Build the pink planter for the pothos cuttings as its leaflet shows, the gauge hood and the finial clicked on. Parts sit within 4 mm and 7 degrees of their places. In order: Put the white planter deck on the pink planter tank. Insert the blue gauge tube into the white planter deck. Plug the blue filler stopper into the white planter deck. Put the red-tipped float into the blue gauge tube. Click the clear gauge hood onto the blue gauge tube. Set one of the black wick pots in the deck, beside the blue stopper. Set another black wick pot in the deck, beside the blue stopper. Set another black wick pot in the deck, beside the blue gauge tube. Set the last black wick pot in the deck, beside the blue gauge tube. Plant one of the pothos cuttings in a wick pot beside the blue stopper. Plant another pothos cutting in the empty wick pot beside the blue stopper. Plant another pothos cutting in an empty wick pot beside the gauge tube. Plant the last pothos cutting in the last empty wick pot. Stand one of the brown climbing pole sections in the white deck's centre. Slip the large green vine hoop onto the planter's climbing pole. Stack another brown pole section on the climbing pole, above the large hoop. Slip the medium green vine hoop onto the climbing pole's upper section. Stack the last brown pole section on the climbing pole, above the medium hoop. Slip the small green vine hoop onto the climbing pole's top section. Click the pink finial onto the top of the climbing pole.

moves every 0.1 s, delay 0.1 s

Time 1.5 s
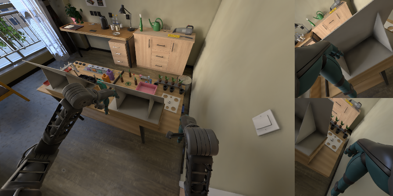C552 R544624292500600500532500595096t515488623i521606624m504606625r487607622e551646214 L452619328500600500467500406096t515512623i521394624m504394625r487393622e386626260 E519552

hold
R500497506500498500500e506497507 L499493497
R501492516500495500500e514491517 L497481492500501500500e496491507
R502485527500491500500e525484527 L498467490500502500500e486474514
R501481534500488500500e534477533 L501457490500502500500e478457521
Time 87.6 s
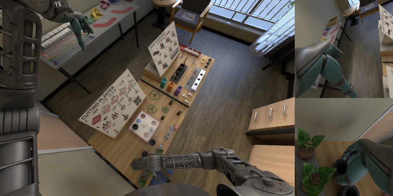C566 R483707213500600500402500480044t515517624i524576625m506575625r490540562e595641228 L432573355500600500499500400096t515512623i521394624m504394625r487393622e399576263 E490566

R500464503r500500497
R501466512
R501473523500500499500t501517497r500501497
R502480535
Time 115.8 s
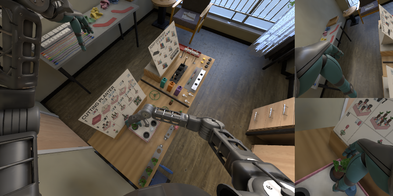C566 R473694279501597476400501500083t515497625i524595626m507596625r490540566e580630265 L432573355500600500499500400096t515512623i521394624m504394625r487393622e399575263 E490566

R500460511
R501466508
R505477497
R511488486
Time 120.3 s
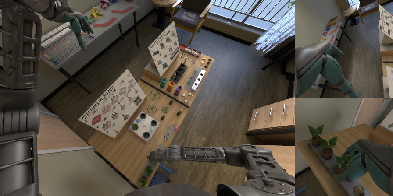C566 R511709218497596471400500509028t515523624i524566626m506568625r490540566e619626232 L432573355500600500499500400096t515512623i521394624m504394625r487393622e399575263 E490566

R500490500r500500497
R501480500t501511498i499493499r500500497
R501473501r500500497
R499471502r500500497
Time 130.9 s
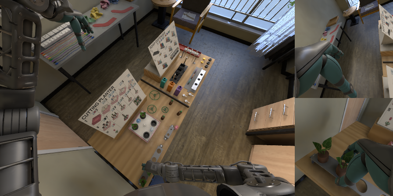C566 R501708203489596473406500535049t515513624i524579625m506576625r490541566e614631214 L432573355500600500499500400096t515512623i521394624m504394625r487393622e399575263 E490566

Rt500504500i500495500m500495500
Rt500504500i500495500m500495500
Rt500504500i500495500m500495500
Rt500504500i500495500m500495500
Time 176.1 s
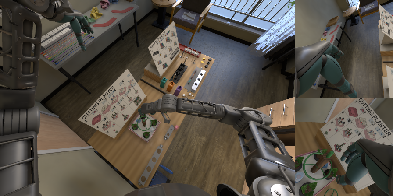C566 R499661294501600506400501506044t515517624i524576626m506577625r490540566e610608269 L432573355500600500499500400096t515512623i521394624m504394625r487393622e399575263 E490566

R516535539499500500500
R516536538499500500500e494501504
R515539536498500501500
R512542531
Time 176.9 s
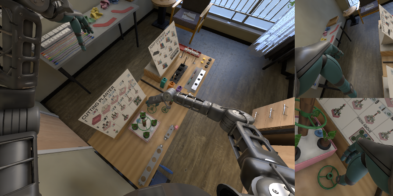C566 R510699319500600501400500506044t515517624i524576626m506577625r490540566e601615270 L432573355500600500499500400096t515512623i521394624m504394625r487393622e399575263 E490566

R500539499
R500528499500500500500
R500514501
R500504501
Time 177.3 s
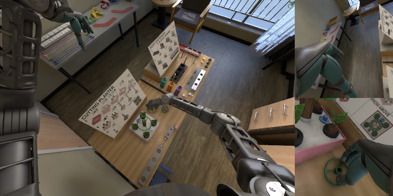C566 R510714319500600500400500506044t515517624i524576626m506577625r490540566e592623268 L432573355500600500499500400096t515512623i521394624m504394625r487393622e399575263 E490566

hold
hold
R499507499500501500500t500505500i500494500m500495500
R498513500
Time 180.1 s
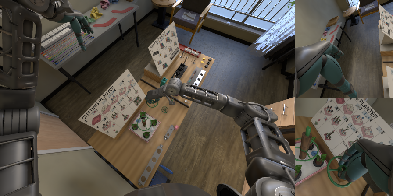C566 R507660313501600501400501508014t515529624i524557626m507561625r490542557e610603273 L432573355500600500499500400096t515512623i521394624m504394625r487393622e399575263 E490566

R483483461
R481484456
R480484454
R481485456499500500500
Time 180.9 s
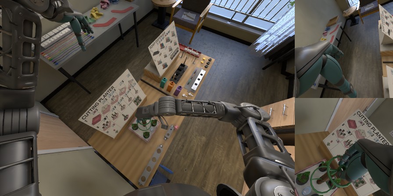C566 R493650281501600500400501507014t515530624i524557626m507561625r490543556e607606273 L432573355500600500499500400096t515512623i521394624m504394625r487393622e399575263 E490566

R500510499
hold
hold
Rt503517495
R500501500
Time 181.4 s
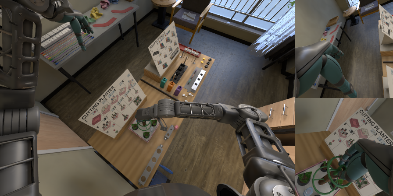C566 R493652280500600500400500507014t515529624i524557626m507561625r490543556e607607273 L432573355500600500499500400096t515512623i521394624m504394625r487393622e399575263 E490566

R500503500500500501500
R500505500500501502500
R500505499
R500505499
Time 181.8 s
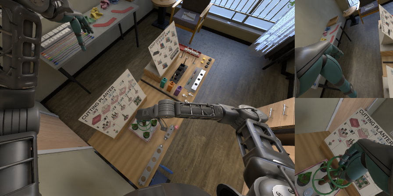C566 R493654280499600500400499508014t516529624i524557626m506561625r490543556e607608271 L432573355500600500499500400096t515512623i521394624m504394625r487393622e399575263 E490566

R500505500
R500506501
R500506500
R500505499
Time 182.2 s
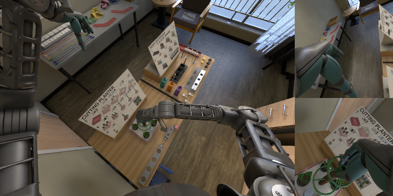C566 R493656280499600500400499508014t516529624i524557626m506561625r490543556e607609271 L432573355500600500499500400096t515512623i521394624m504394625r487393622e399575263 E490566

R500505500
R500505500
R500505500
R500506500
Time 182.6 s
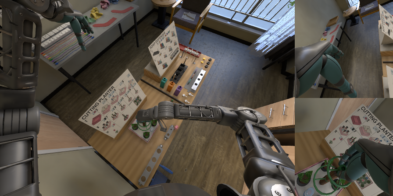C566 R493658280499600500400499508014t516529624i524557626m506561625r490543556e607609270 L432573355500600500499500400096t515512623i521394624m504394625r487393622e399575263 E490566

R500506500
R500505500
R500505500
R500506500
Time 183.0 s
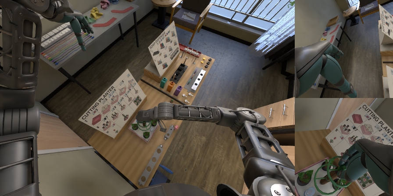C566 R493660280499600500400499508014t516529624i524557626m506561625r490543556e607610270 L432573355500600500499500400096t515512623i521394624m504394625r487393622e399575263 E490566

R500506500
R500505500e500499501
R500504500
hold
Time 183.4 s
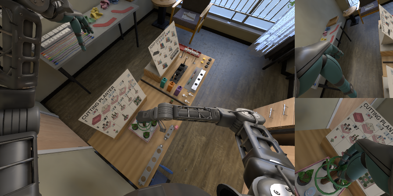C566 R492663280498600500400498508014t516529624i524557626m506560625r490543556e607610270 L432573355500600500499500400096t515512623i521394624m504394625r487393622e399575263 E490566

hold
Rt501511497i499495498m499495498
R501502500t500502500i500499500m500499500
R501501500t500498500i500502500m500502500
R501499500t500496500i500504500m501504500
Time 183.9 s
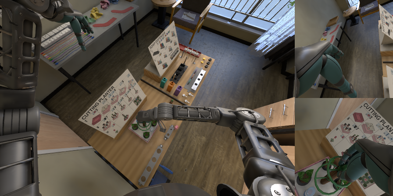C566 R493663280499600500400499508017t516528624i524558626m506561625r490543556e607610270 L432573355500600500499500400096t515512623i521394624m504394625r487393622e399575263 E490566

R500491500t500493500i500511500m500508500r500499502
R500483500t500481500i499521500m500521500r500499505
R501478501t499485500i499521499r500499505
R503478504t499491500r500499506
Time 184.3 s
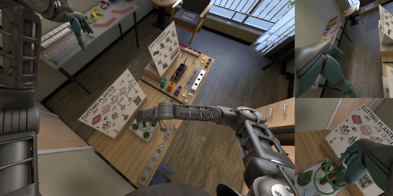C566 R493656280499600500400499508051t516512625i524578626m506580625r490542560e607608271 L432573355500600500499500400096t515512623i521394624m504394625r487393622e399575263 E490566

R507488512i500505500m500503500r500499505
R512500521r500499504
R517509530
R521515537
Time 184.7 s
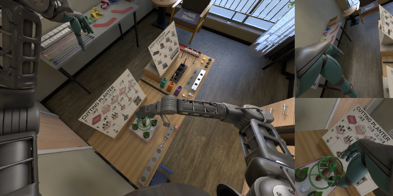C566 R497654287499600500400499508058t515510625i524583626m506583625r490540565e610606271 L432573355500600500499500400096t515512623i521394624m504394625r487393622e399575263 E490566

R523518540
R524520540
R526521539500499499500
R529521537
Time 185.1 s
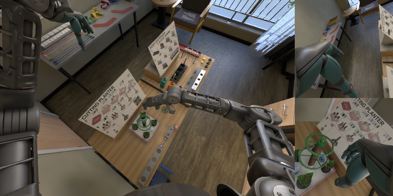C566 R508664306499600499400499507058t515510625i524583626m506583625r490540566e614603270 L432573355500600500499500400096t515512623i521394624m504394625r487393622e399575263 E490566

R532520534
R535521530
R538521527e507497495
R540521524e507497495
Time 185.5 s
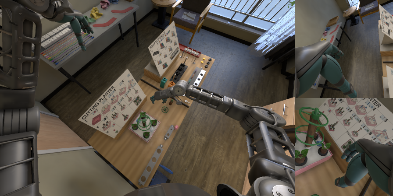C566 R521672318500600499400500507058t515510625i524583626m506583625r490540566e615603268 L432573355500600500499500400096t515512623i521394624m504394625r487393622e399575263 E490566

R542521521501499499500
R543521518
R543521516
R541521515
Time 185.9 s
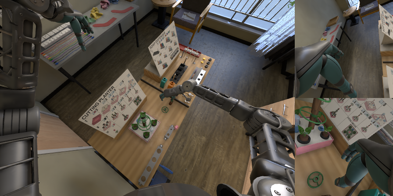C566 R540681327500600500400500506058t515510625i524583626m506583625r490540566e618602265 L432573355500600500499500400096t515512623i521394624m504394625r487393622e399576263 E490566

R535521512
R526520509
R514519506
R505517502
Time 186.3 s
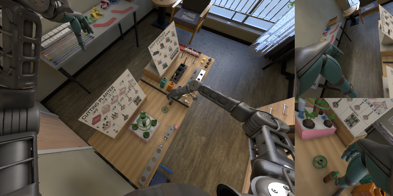C566 R554690332500600500400500506058t515510625i524583626m506583625r490540566e619605263 L432573355500600500499500400096t515512623i521394624m504394625r487393622e399576263 E490566

R501510500
hold
hold
hold
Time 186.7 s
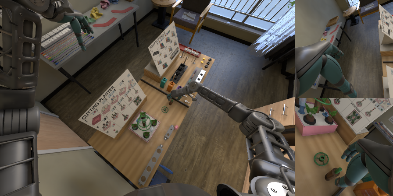C566 R554694332500600500400500506058t515510625i524583626m506583625r490540566e617607263 L432573355500600500499500400096t515512623i521394624m504394625r487393622e399576263 E490566

R500510501499499500500t500505500i500496500m500495500
R499520501
R498522500500499499500i500495500m500495500e489508505
R500520500t500504500i500495500m500495500e491506504
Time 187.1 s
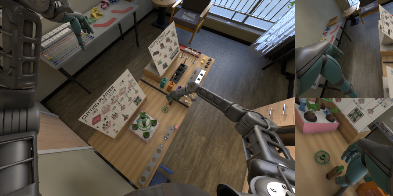C566 R554700332501600499400501504049t515514625i524579626m506578625r490540566e613610265 L432573355500600500499500400096t515512623i521394624m504394625r487393622e399576263 E490566

R501517501t500504500i500494500m500495500
R500515499t500504500i500494500m500495500
R499513499t500504500i500494500m500495500
R500510500t500505500i500494500m500495500
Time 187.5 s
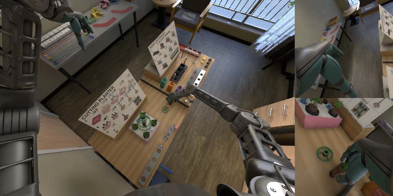C566 R554707332501600499400501504037t515519625i524571626m506572625r490540566e610613265 L432573355500600500499500400096t515512623i521394624m504394625r487393622e399575263 E490566

R500505500t500505500i500494500m500495500
Rt500505500i500493500m500495500
Rt500505500i500493500m500495500
Rt500505500i500493500m500495500
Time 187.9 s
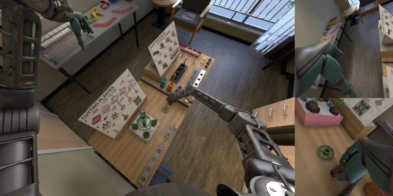C566 R554708332501600499400501504026t515524625i524564626m506566625r490540566e609614265 L432573355500600500499500400096t515512623i521394624m504394625r487393622e399575263 E490566

Rt500501499i500498499m500495500
Rm500495500
Rt501509498i499494498m500498499
R500499500t501518496i499490498m500496497r500500498
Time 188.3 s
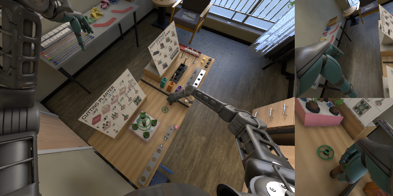C566 R554708332501600499400501504022t515524624i524561625m506562626r490540566e609614265 L432573355500600500499500400096t515512623i521394624m504394625r487393622e399575263 E490566

R500490500t502521495i498490498m500495497r500500497
R500479500t502519495i498489497m499493497r500500497
R498471498r500500497
R493468494r500500497
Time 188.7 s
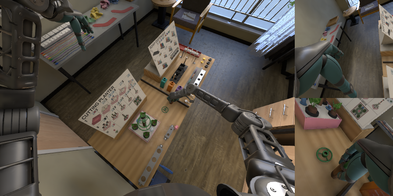C566 R554702332501600500400501504020t514527624i524561626m506563625r490540562e612612265 L432573355500600500499500400096t515512623i521394624m504394625r487393622e399575263 E490566

R484466487t503518495m500492497
R476465480t503519495i498488496r500501497e517481496
R472465476t503520494m500491496
R470467475t503523493i497487495m500490496r500501497
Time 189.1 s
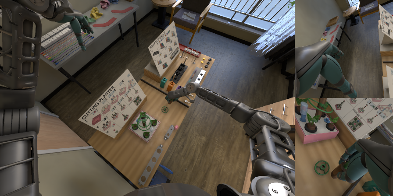C566 R544685324502600500400502504019t514527624i525560626m506562625r490541558e621602263 L432573355500600500499500400096t515512623i521394624m504394625r487393622e399575263 E490566

R468468473t503524492i497486495r500501498
R468469473499501501500m500490495
R468469473r500501499
R468469473i496487495
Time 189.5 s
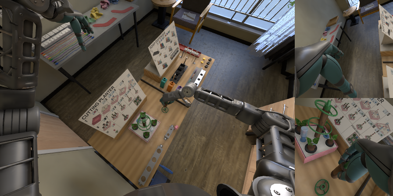C566 R530671312501600499400501506019t514527624i526560626m506563625r490542556e623599262 L432573355500600500499500400096t515512623i521394624m504394625r487393622e399576263 E490566

R468469473
R468469473
R467469473
R467469473e490498513
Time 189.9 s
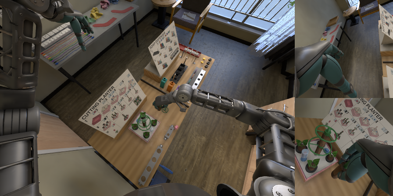C566 R518660302501600499400501506019t514527624i524560626m506563625r490543556e622598264 L432573355500600500499500400096t515512623i521394624m504394625r487393622e399576263 E490566

R468469473t505523493i497486495
R468469473
R468470472
R469473473
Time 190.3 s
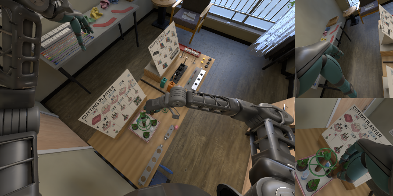C566 R502644289501600499400501506019t515527624i524560626m506562624r490543556e614598272 L432573355500600500499500400096t515512623i521394624m504394625r487393622e399575263 E490566

R473479477
R478487482
R487500490
R496510496
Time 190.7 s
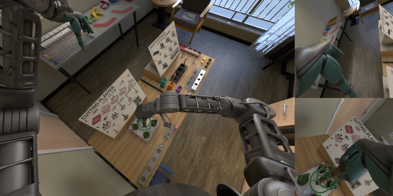C566 R493638281501600500400501506019t516527624i524560626m506562624r490543556e607600277 L432573355500600500499500400096t515512623i521394624m504394625r487393622e399575263 E490566

R500509499
hold
hold
hold
R500501500t502524493
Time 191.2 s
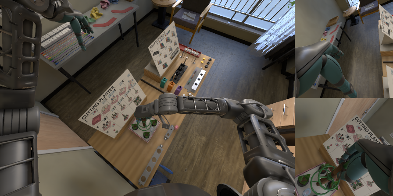C566 R493641281501600499400501506019t516527624i524560626m506562624r490543556e606602276 L432573355500600500499500400096t515512623i521394624m504394625r487393622e399575263 E490566

R500503500498500501500
R501504500495500501500
R501505500495500501500
R500506500
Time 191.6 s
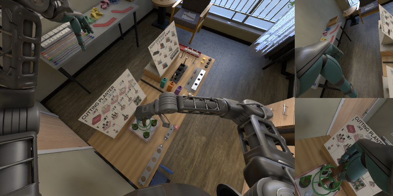C566 R493642280500600495400500506019t515527625i524560626m506562624r490543556e607602276 L432573355500600500499500400096t515512623i521394624m504394625r487393622e399575263 E490566

R500506500
R500505500
R500505500
R500505500
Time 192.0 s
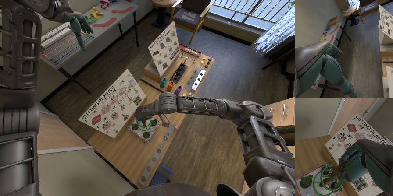C566 R493645280499600494400500506019t515527625i524560626m506562624r490543556e607603275 L432573355500600500499500400096t515512623i521394624m504394625r487393622e399575263 E490566

R500506500
R500506500
R500506500
R500505500
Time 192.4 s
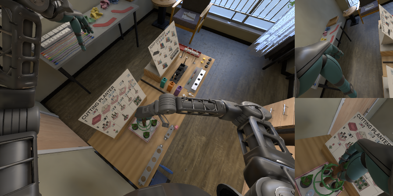C566 R493647280499600494400500506019t515527625i524560626m506562624r490543556e607604274 L432573355500600500499500400096t515512623i521394624m504394625r487393622e399575263 E490566

R500504500
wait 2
Rt503518495i498489497m500493498
R501502499t501506499i499496499m500498499
R501501499t500499500i500501500m500501500
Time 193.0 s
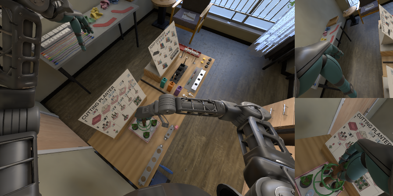C566 R493648280499600494400499506020t515527625i525561626m506563625r490543556e607604274 L432573355500600500499500400096t515512623i521394624m504394625r487393622e399575263 E490566

R501499500t500497500i500503500m500503500
R500490501t500495500i500505500m500505500
R500478501t500488499i499515499m500514500r500498504
R500467502t500492499i499514499m500511500r500497506
